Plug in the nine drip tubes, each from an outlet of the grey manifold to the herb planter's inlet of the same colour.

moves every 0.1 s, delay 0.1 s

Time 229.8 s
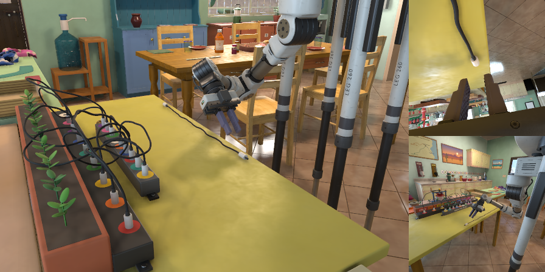C522 R526592481538564433587500550023e542588595

R511521479
R511524479
R509521483
R506516489
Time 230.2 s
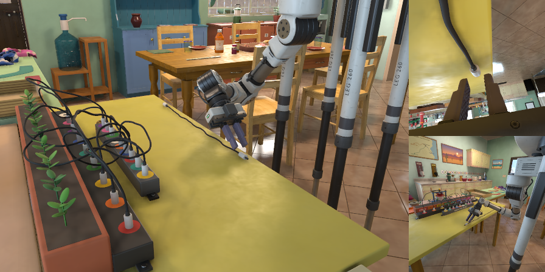C522 R530601472539564433587500550023e543591591

R504510494
R502506497
hold
hold
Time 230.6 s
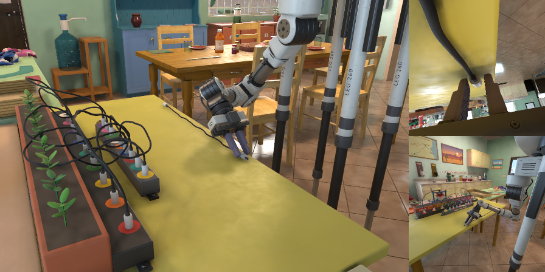C522 R531604471538564433587500550023e543592590

R500500500500500500477
hold
hold
hold
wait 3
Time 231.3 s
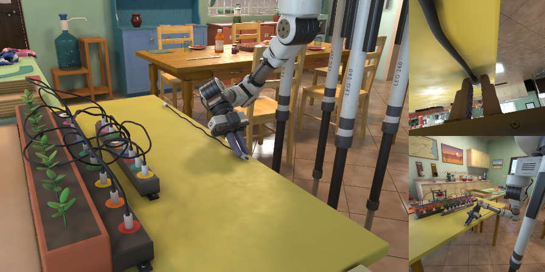C522 R531604471538564433587500550013e543592590

hold
R499491500
R496481500500499501500
R486470502502496506500
R475464503504492511500e454478490
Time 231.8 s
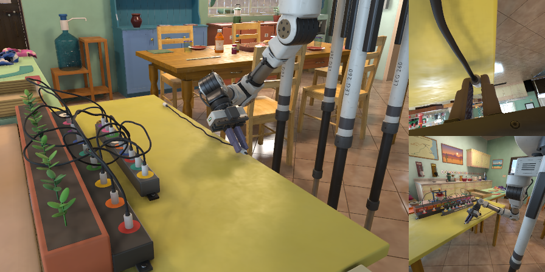C522 R528597471538566435586502552013e538591588

R467467504507487518500e442465489
R462475504508484524500e441456489
R460483504509482527500
R460488504509482527500
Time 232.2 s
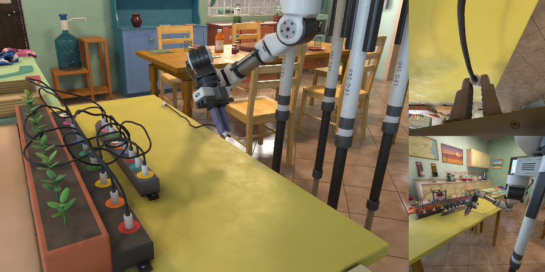C522 R513586473527583451568520570013e514573584

R460492504509482527500
R460495504509482527500
R459497505510482527500
R459498505510482527500e483465497
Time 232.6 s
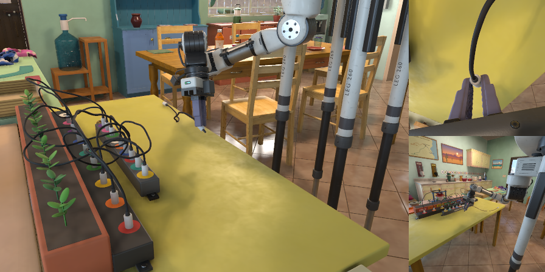C522 R496584474502594466536531588013e502558580

R459500505509482527500e487467499
R459501505509482527500
R459502505509482527500
R459502505510482527500
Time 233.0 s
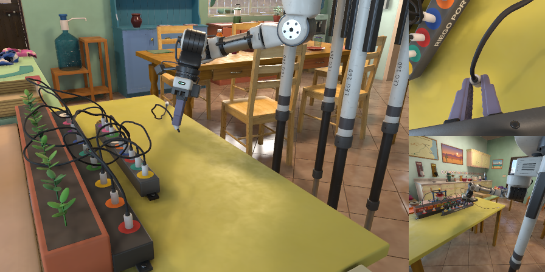C522 R479584476472593475499525597013e498546580

R458503504510482527500e497478505
R455504504509482526500
R450505504507485522500
R447507504505489516500e501494504
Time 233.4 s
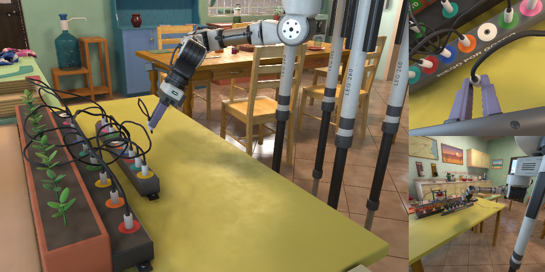C522 R459586477445580476468507595013e498539582

R450508503503494509500e499495500
R458507502e498499496
R471505501e498501495
R483503500
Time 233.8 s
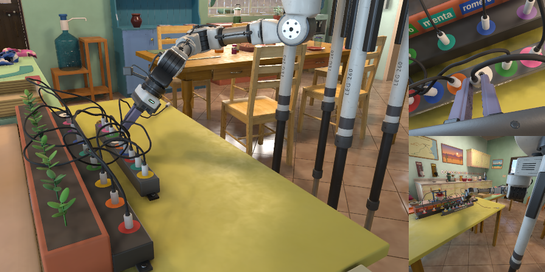C522 R441589478440576475463501593013e497538581

R492501499
hold
R500500500
hold
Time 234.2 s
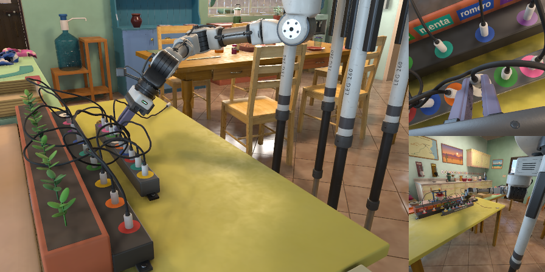C522 R439589478440576475463502593013e497538581

hold
R500502500
R500504500
R499504500500499500500
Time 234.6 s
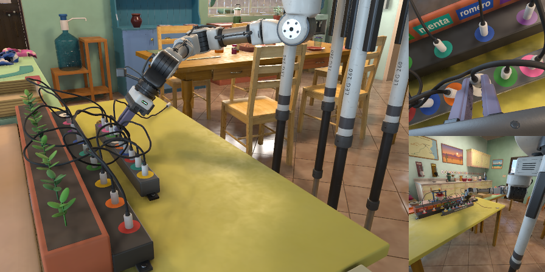C522 R439590478441576475463502593013e497538581

R499503500
R500504500
R500507500
R500510500
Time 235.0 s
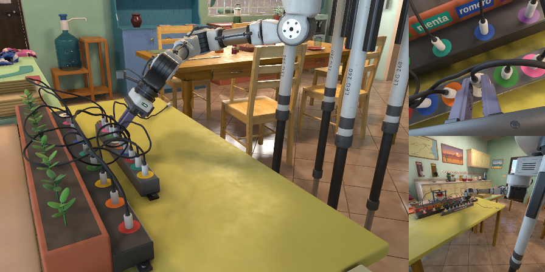C522 R439592478441576474462502593013e497540581

R500511500
R500515500
R500519500e500506498
R500520500
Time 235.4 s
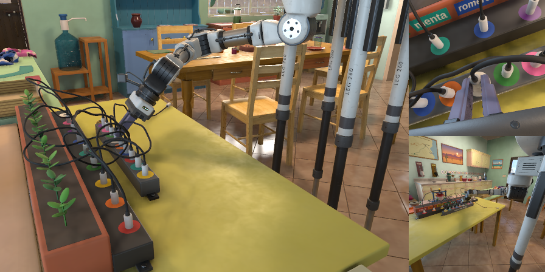C522 R439594478439575473462502593013e498541581

R500523500
R499524500
R499523499
hold
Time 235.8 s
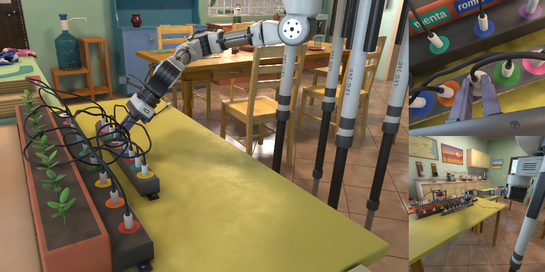C522 R439595478438574473462502593013e498543581

R500518500
R500509500
R500500500
R500498500
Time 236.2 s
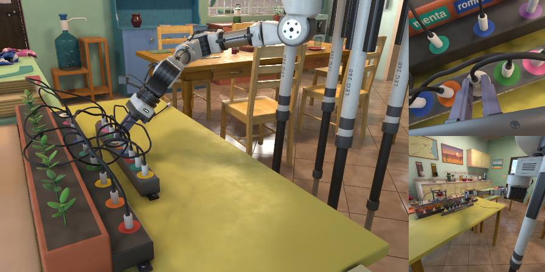C522 R439595478440575474462502593013e497542581

R500497500
hold
hold
R500500500
hold
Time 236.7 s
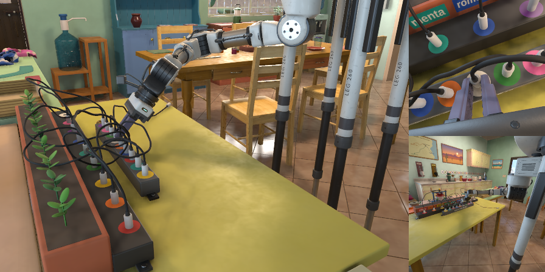C522 R439595478441577474462502593013e497542581

hold
hold
R500500500500500500510
hold
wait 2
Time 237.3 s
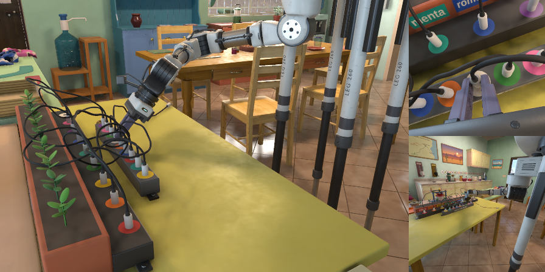C522 R439595478441576474462502593021e497542581

hold
hold
R503498501
R509493504
R517484510501500499500
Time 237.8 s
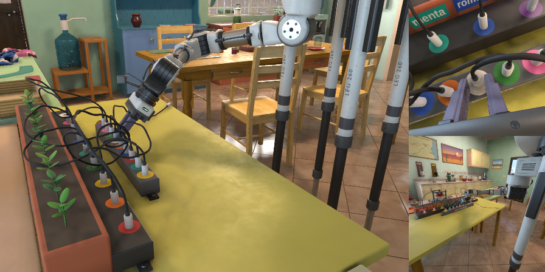C522 R441593479441576474462502593023e498541582

R527475521503499498500e508481522
R532471533506496494500e512470529
R528477543512493488500
R521486550518490483500
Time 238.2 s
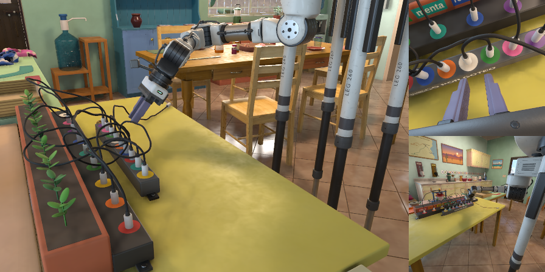C522 R452583492449583479457497590023e502530593

R514493551521488480500
R510497551522487479500
R508500551522487478500
R507502552522488478500e500478498
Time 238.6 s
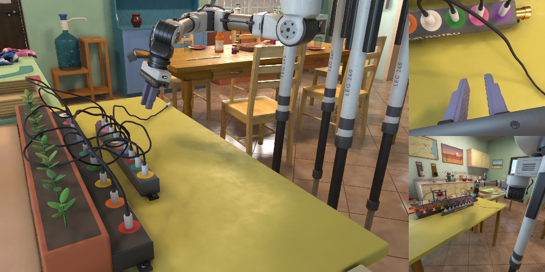C522 R457581513477597500439485578023e505518597

R505504552522488479500e497480493
R504505551522487479500e495483490
R504506551522487479500
R503507551522488479500e492486485
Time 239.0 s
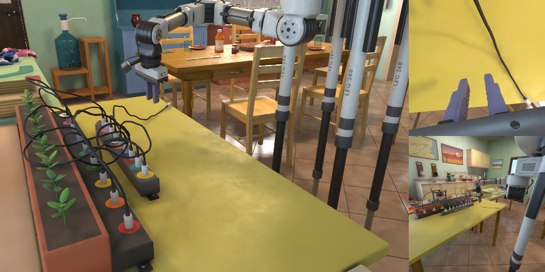C522 R459583535503595530421484559023e504511594

R503508551523488479500e490480479
R502509551523487479500e489477474
R502510553521488480500e491486479
R502510554518490483500e495497490
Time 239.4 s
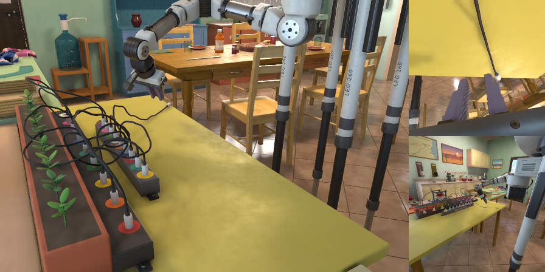C522 R460587557521577560408494540023e500504585

R502511552514492488500
R502511544509495493500
R501509531504498497500
R501506519
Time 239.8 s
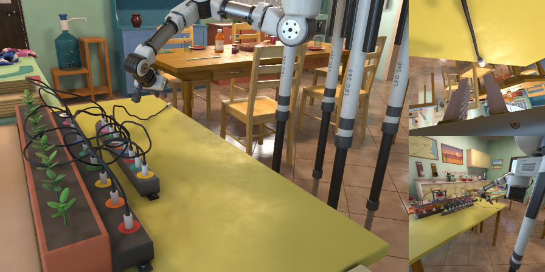C522 R460592575525565572405500532023e501506587

hold
hold
hold
hold
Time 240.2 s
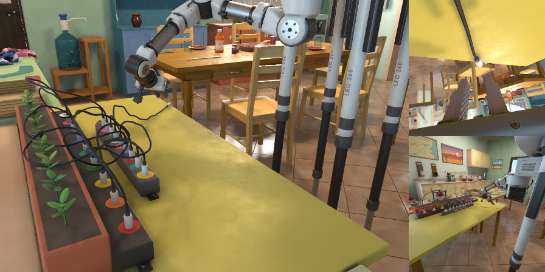C522 R460593577524565572405500532023e501506589

R502504507500499500500
R504510515500498500500
R507517524500496500500
R508522527500495500500e509503514
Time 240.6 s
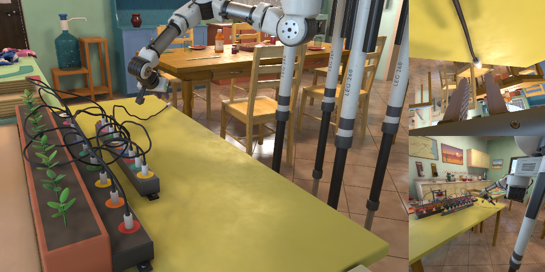C522 R462596583522565573404500529023e503507592

R507522525500496500500e507504511
R505519518
R503514511
R501509506
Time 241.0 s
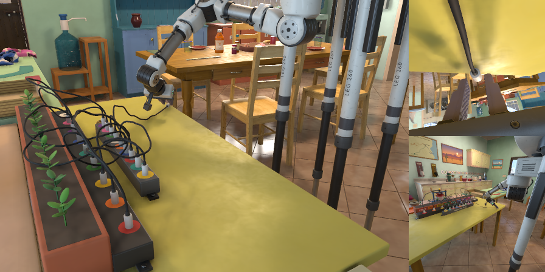C522 R464605591519565574403500525023e505510596

R500504502
hold
R500500500
R500500500500500500477
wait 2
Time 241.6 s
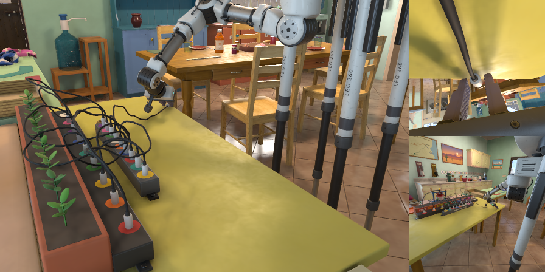C522 R464606592519565574403500525023e505510596

hold
hold
hold
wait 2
R499492497
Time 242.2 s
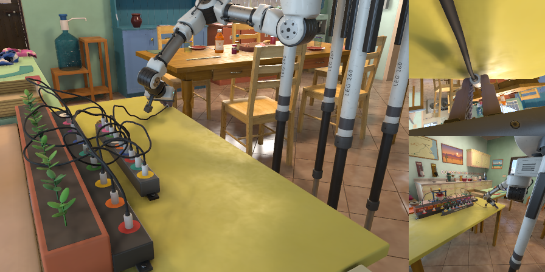C522 R464606592519565574403500525013e505510596

R497481492
R491466483499501501500
R485455475497502503500e499475490
R478450470493505507500e501473491
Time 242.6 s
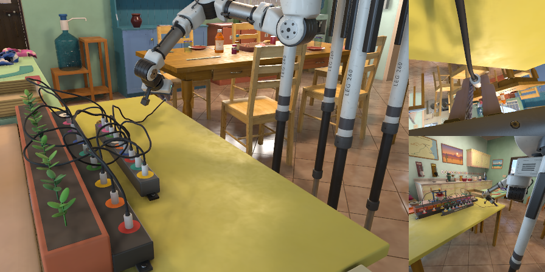C522 R461593585519567572404499527013e506503594

R474452468489508511500e504475494
R471457468485510515500e507480499
R469462469483512518500e509484503
R468466469482513520500e508489505
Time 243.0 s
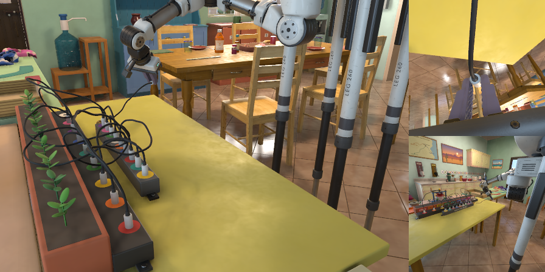C522 R449574571513583555410487541013e508494593

R467468469481513520500e506492504
R465471469481513520500e503504506
R463473469482513519500e500512506
R461477469482513519500
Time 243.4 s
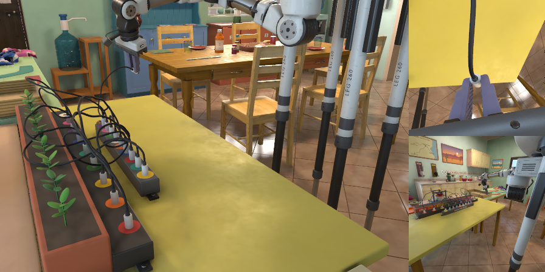C522 R434561558496596529426477563013e509495595

R458481468481513520500
R456488469481513520500e495511499
R454496472482513520500e493515498
R453509476482512520500e493521500
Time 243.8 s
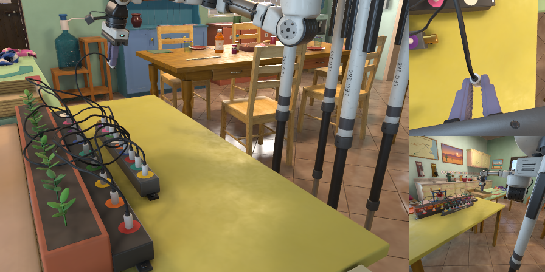C522 R416555545472596506447480582013e507500594

R454522480482512520500e494529503
R457533486482513520500e496536506
R459541489482513520500e497541506
R460545491484511518500e495542500
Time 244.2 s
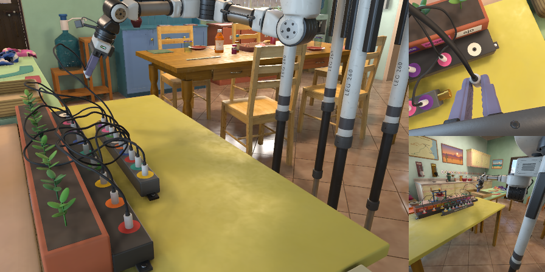C522 R397567538446584489468492594013e504514595

R461545491488508514500e490540491
R465541492493505509500e488534482
R472534493497503505500
R481524496499501502500
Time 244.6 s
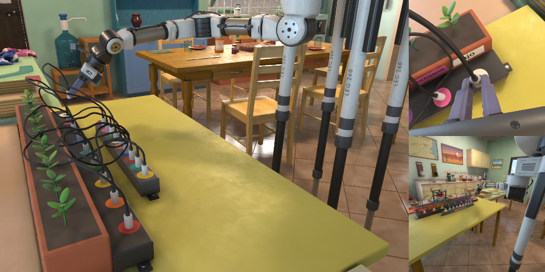C522 R382583534434573484478501597013e499528588

R489516497
R495508498
hold
hold
